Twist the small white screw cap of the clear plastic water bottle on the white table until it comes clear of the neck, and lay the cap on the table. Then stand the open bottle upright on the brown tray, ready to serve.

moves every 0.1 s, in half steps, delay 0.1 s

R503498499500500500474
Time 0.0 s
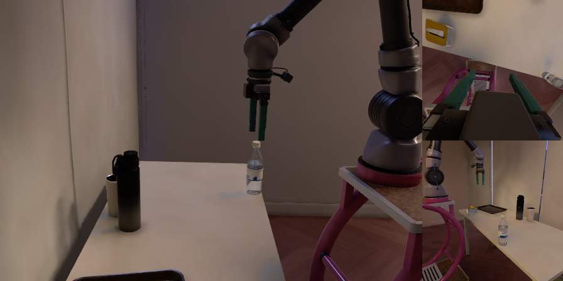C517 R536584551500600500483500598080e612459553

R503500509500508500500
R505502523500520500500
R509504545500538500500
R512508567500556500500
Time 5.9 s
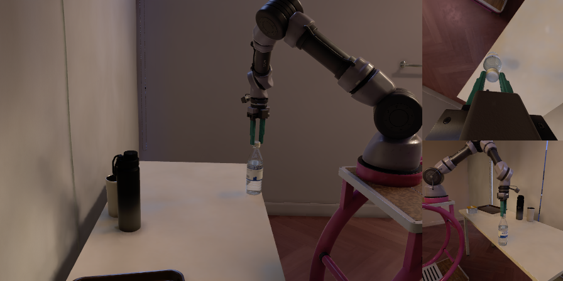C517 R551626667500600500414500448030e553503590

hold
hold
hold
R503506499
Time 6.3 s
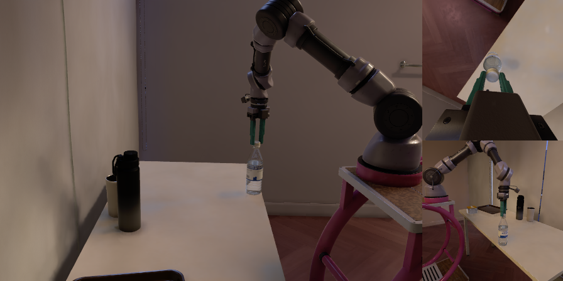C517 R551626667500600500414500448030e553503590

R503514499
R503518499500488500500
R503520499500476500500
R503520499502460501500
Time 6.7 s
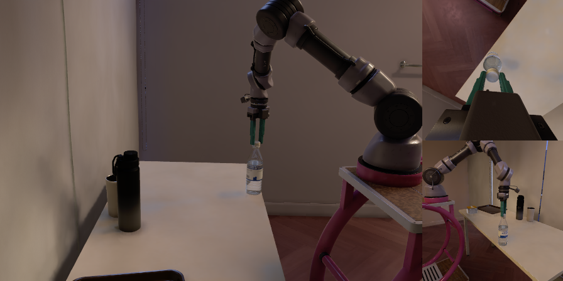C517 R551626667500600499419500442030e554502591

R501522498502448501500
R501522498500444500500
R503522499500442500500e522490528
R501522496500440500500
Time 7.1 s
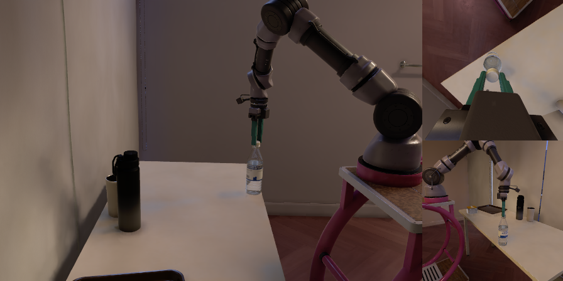C517 R551626668500600500448500415030e559499595

R501522496500440500500
R501522496500460500500
hold
hold
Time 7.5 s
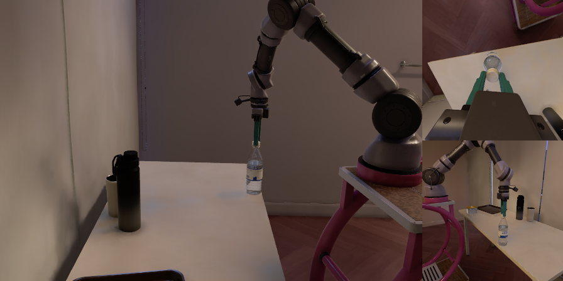C517 R551626668500600500473500404030e562497597

R501520496500454500500
R501520496500410500500
R501518496499394502500
R501516496499392502500
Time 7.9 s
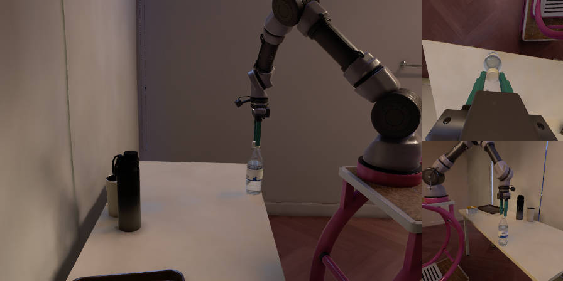C517 R551626668500600500515500401030e566494600

R501516496500390500500
R502514494500392500500
R502512494498392499500
R502512494498392499500e542496539
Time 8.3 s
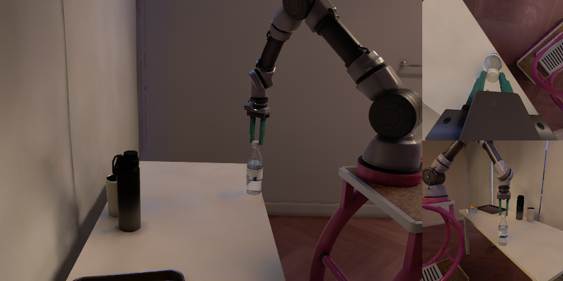C517 R551626668500600500587500451030e577490607

R502510492498392499500
R504510493498392499500
R504510493498392499500
R504510493498392499500
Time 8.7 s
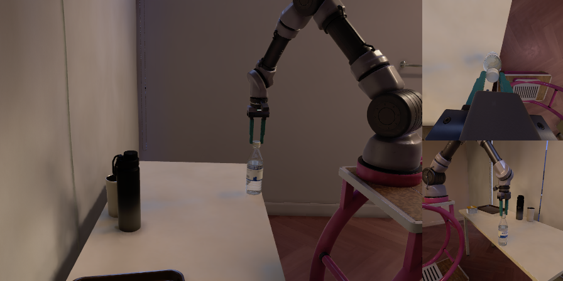C517 R551626668500600501598500519030e584489612

R504510493498392499500
R504510495498390499500
R504510495499390497500
R506510496499392497500
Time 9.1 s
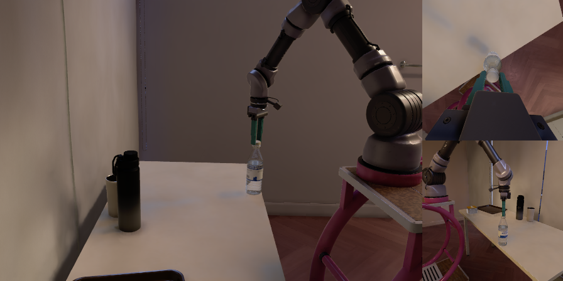C517 R551626668499600500554500584030e592488618

R506508496500394500500
R508508496500392500500
R506510496501392498500
R505508497501392498500e533518534
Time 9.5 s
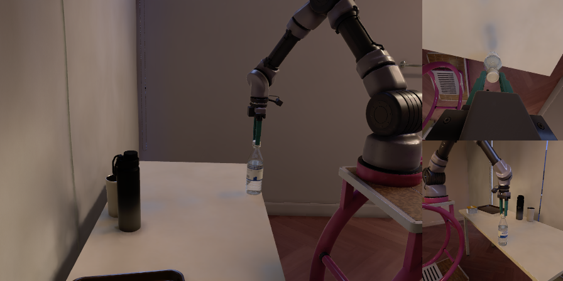C517 R551625667499600500478500598030e600489623

R505506497501392498500
R505502497501400498500
R503494497500436500500
R504484499500476500500
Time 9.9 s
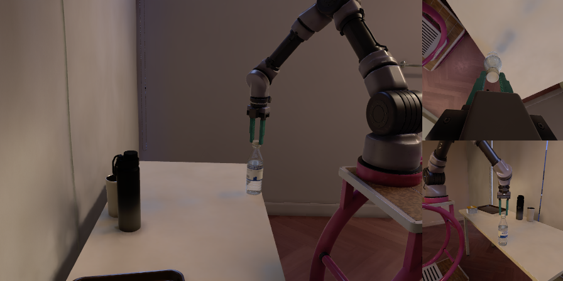C517 R551625667500600500417500555030e608492629

R503470499
R501462498
R503472499
hold
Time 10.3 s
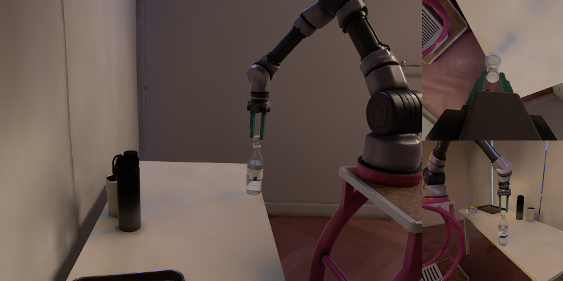C517 R551619667500600500415500553030e610489627

hold
hold
hold
R491498510500504500500
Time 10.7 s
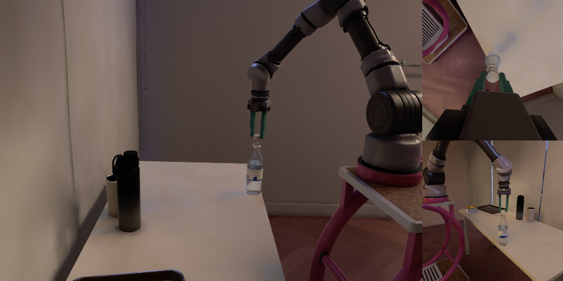C517 R551619667500600500415500553030e610489627

R477496524500510500500
R462496545500520500500
R449496559500528500500
R443504566500534500500
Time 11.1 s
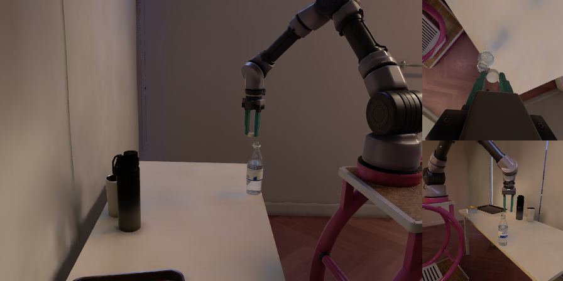C517 R545619675500600500422500562030e606492629

R444514564502536501500
R455536555502538501500
R466558541502538501500
R476572528502536501500
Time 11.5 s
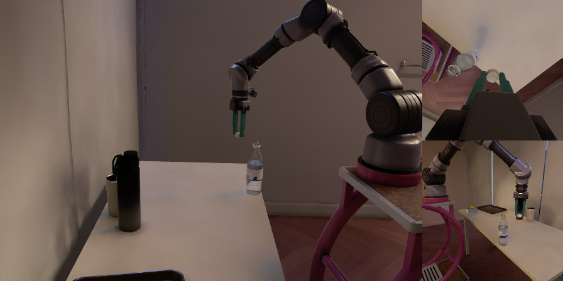C517 R534625688500600499442501581030e596504635

R484576518502536501500e471562524
R492580510502538501500
R496582505500536500500
R497586501500536500500
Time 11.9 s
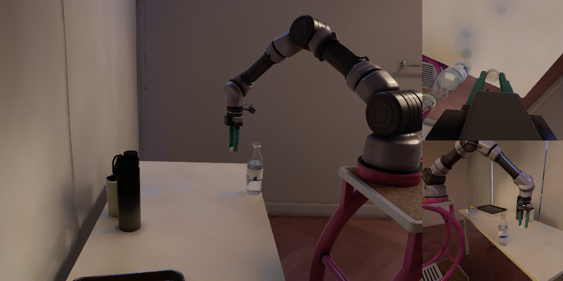C517 R530645692501600500470501595030e587521641

R502590501502538501500
R501594498501536503500
R503594499501534503500
R503584499500526500500
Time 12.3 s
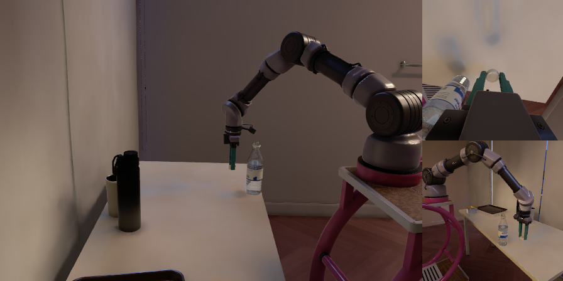C517 R530664692500600500494500600030e582531643

R501566498500514500500
R503542499
R503524499502502501500
hold
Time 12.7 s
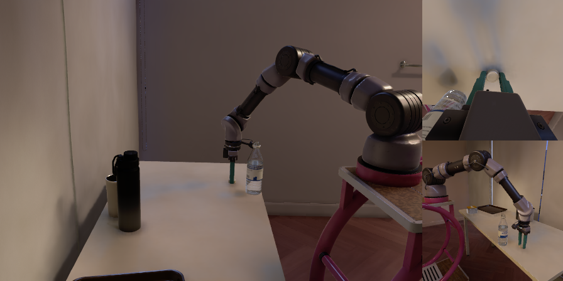C517 R530677692500600500504500600030e579543644

hold
R501502498
R501498498500500500518
hold
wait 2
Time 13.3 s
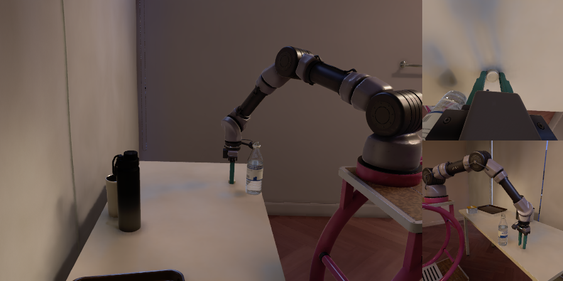C517 R530677692500600500504500600048e578544644

hold
hold
R503480499
R503460499
R503434499
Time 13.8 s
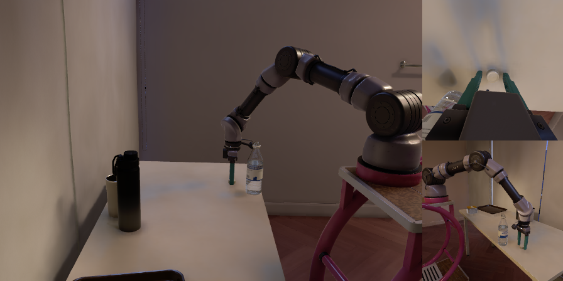C517 R530676692500600500504500600048e579542644

R501414498
R503398499
R503392499
R503390497
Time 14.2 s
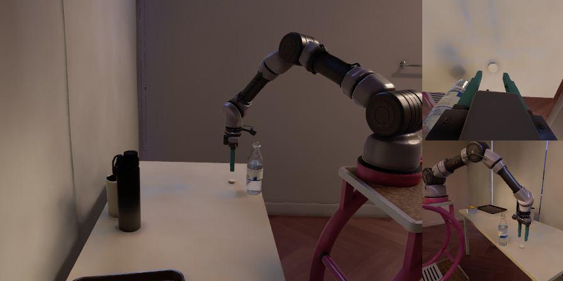C517 R530659692500600500504500600048e581529641

R504390495
R509390490e528432478
R513392485
R524398472
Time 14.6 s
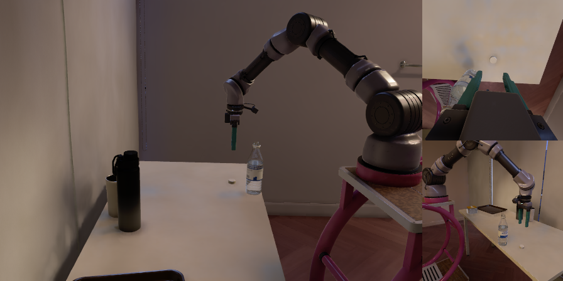C517 R531633691500600500504500600048e588509634

R537410457
R553436441
R563466428
R564490424
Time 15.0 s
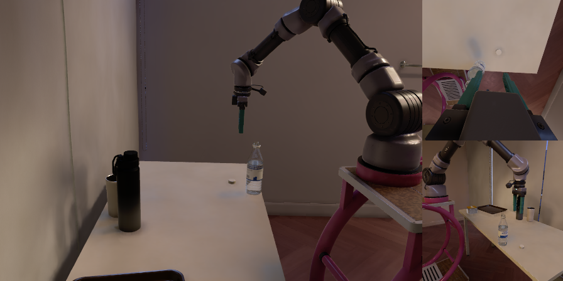C517 R540617681500600500504500600048e596492624

R560502431
R541512450
R524516472
R511510487
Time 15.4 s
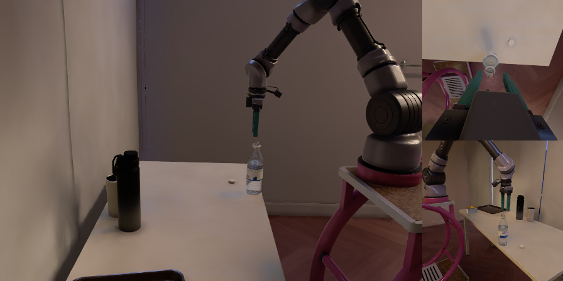C517 R550618668500600500504500600048e600486620

hold
hold
hold
R503508499
R503518499
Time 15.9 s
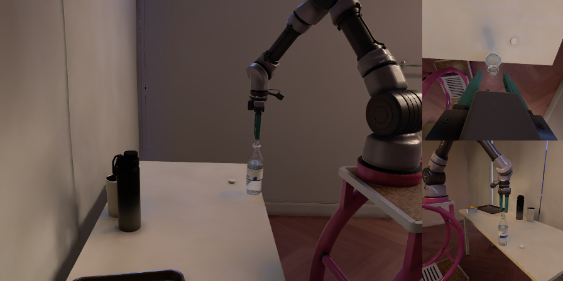C517 R551619667500600500504500600048e600486620

R503530499
R504536499
R504530499
R503520499
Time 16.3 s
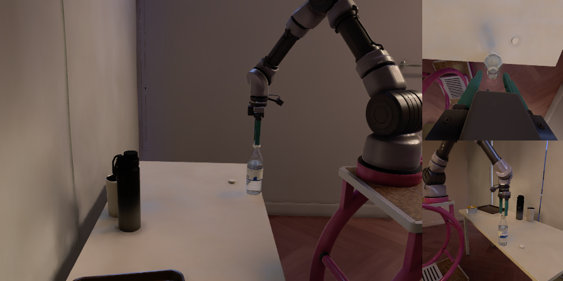C517 R551626667500600500504500600048e598489623

R501510498
hold
hold
R503496499500500500474
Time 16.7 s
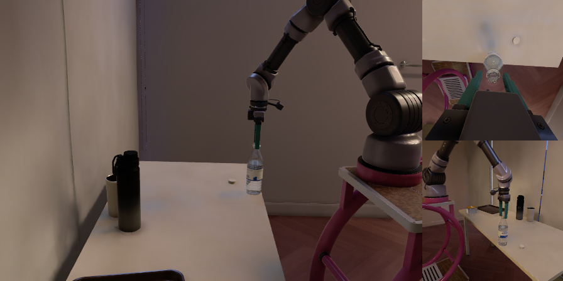C517 R552629667500600500504500600048e597491624

hold
hold
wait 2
R503496499502500501494
hold
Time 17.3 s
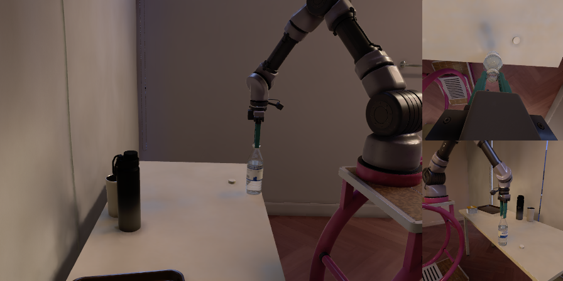C517 R552629667500600500504500600026e597491624

hold
hold
hold
R501488498
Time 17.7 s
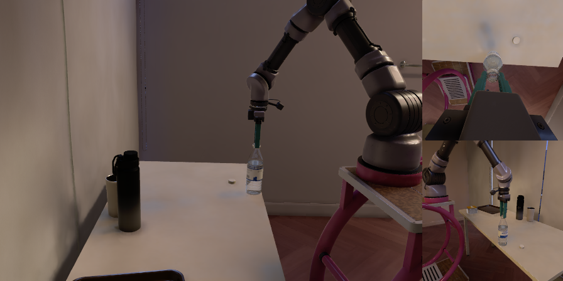C517 R552629667500600500504500600026e598491624

R501478498
R501466498
R503462499
R503470499
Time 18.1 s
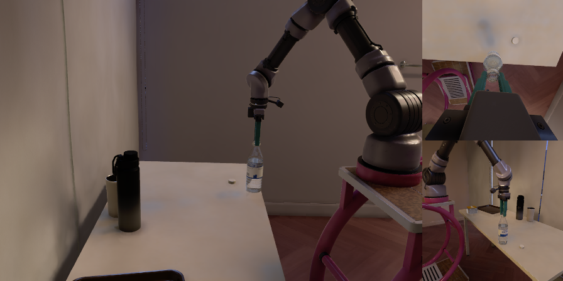C517 R552624667500600500504500600026e599488621

hold
hold
hold
R503494499
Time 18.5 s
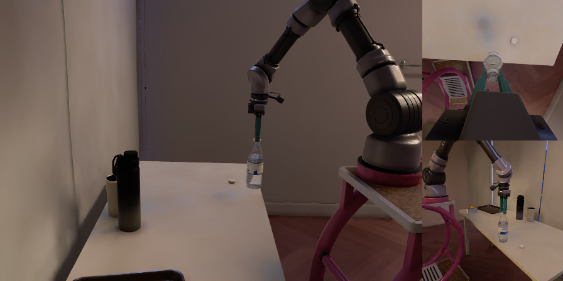C517 R552622667500600500504500600026e599487621

R501492498
R495490488
R491486476
R484480459
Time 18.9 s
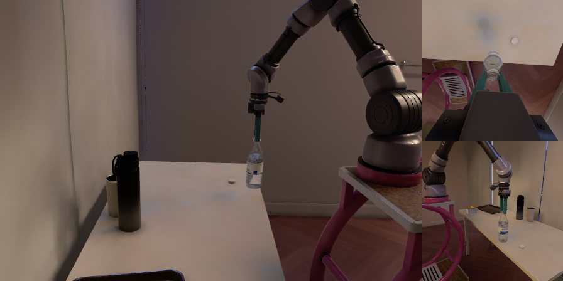C517 R551622666500600500504500600026e599486619

R477476442e496482473
R466476424e490478465
R460478409e480478458
R454482401e473480453
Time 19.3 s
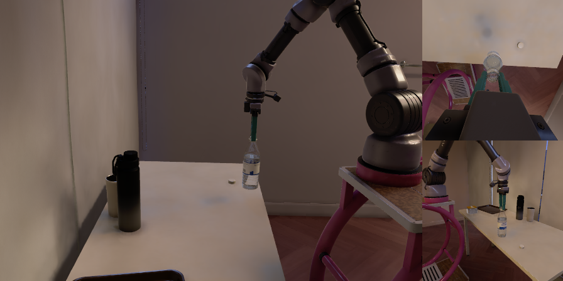C517 R546618655500600501504499600026e597483614

R455490399e471486455
R455494399e468490456
R455494397e468492456
R455494399e468492456
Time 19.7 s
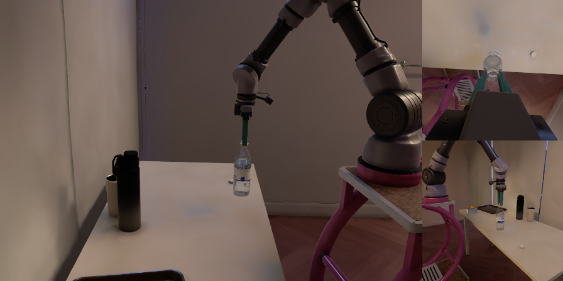C517 R534617631500600500504499600026e589478601

R455494397e466496455
R455494399497500501500e466498455
R453494399e467500453
R455496399500500500500e465502453
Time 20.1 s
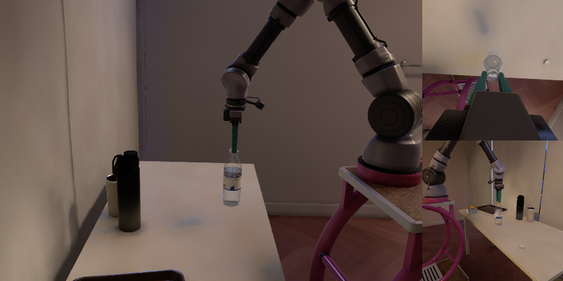C517 R524617611500600500504500600026e584478593

R455496397e465504453
R454494397e467506453
R454494397e469508454
R455494399
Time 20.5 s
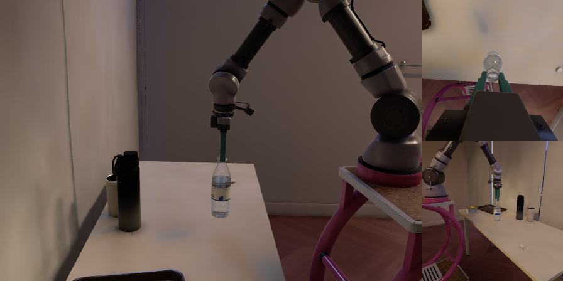C517 R512617587500600500504500600026e574479580

R455494399
R455494399
R455494397
R455494397
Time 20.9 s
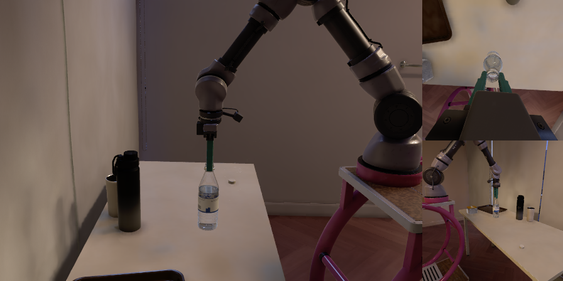C517 R502617565500600500504500600026e567482569

R454494397
R453496399
R455494399
R455494399
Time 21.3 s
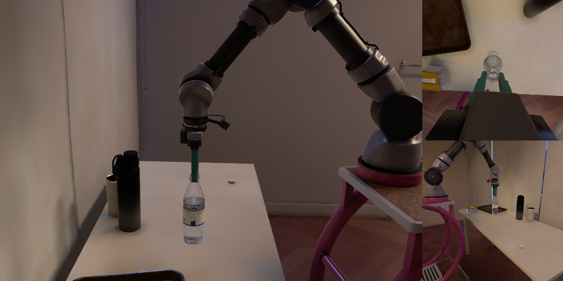C517 R491617543501600500504500600026e559487558

R455494399
R455496399499500502500
R455494399e467540452
R453494399
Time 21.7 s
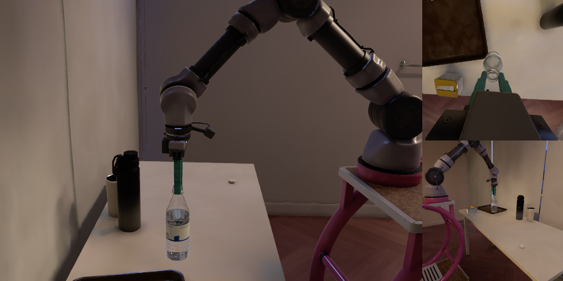C517 R482617524500600500504500600026e554492549

R453494399
R455496397
R455496399
R454498401
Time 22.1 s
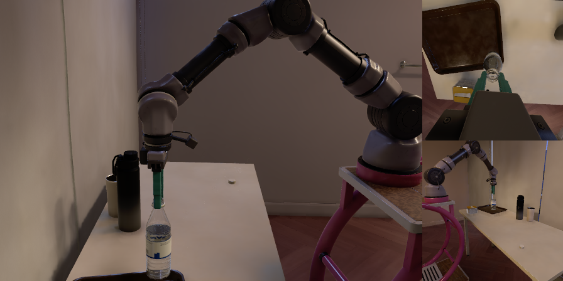C517 R470617499500600500504500600026e545506533

R456502404
R463518414
R470530431
R481536460
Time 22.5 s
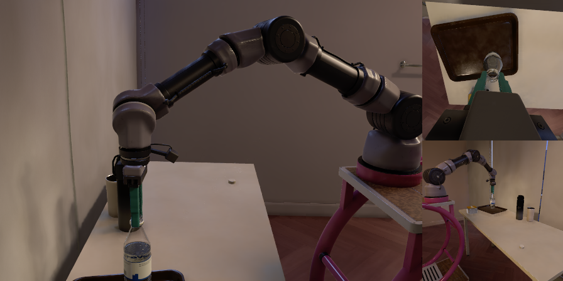C517 R462619481500600500504500600026e541519523

R493536483
R499528496
R503516499
R502502501
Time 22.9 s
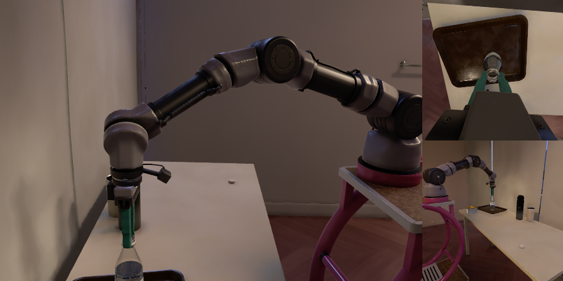C517 R459628475500600500504500600026e539529518

hold
hold
R502496501
R502496501500500500524
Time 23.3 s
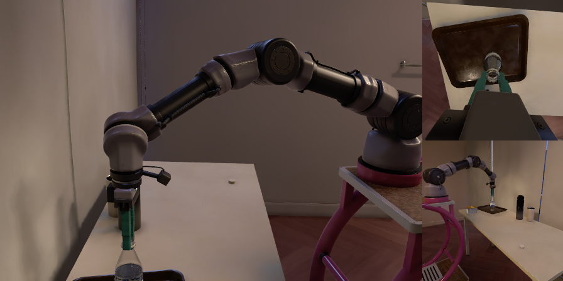C517 R459628475500600500504500600026e538529518

hold
hold
hold
hold
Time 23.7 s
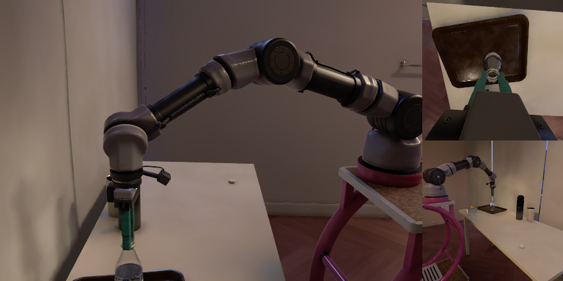C517 R459628475500600499504501600047e538528519

hold
R502496501
R502486501
R504470501
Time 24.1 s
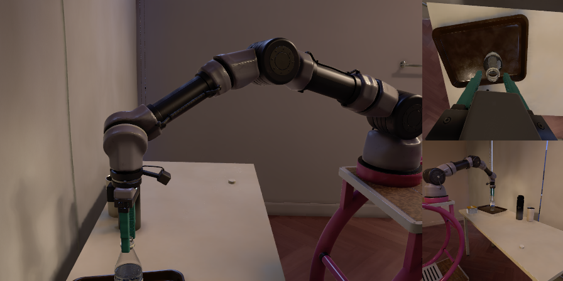C517 R459628475500600500504500600050e538528519

R504450501
R510434503
R530430512
R550438520
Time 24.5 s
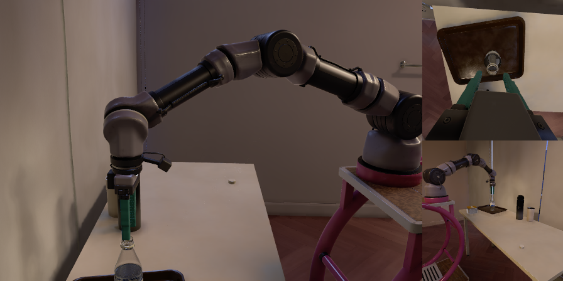C517 R460616476500600499504501600050e542518520

R561452526e536420533
R560468528e534432532
R548478522e527452521
R532486512e517472512
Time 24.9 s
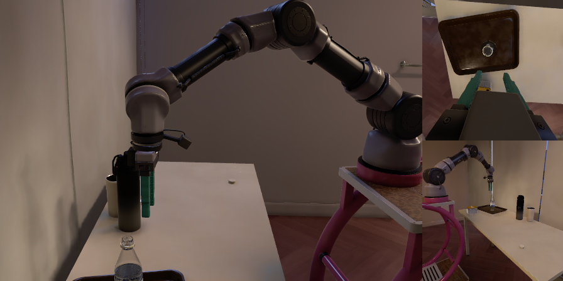C517 R471608481500600500504501600050e548505526

R517492507
hold
hold
hold
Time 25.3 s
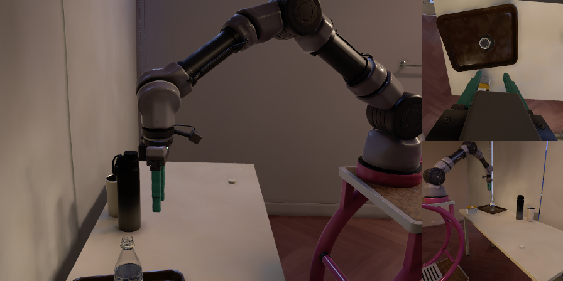C517 R475607483500600499504501600050e551501527

hold
hold
hold
hold
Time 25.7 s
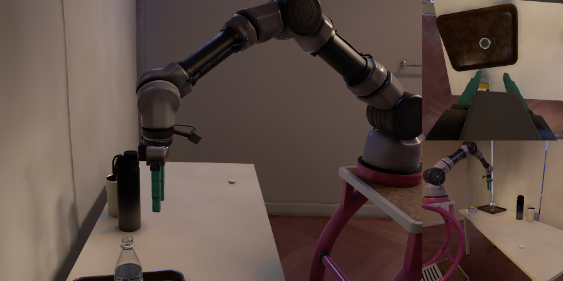C517 R475607483500600500504500600050e551501527

hold
hold
hold
hold
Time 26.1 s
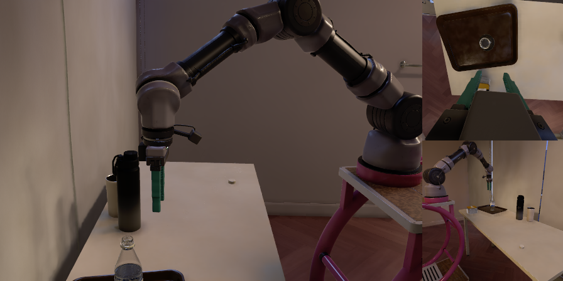C517 R475607483500600500504500600050e551501527

done
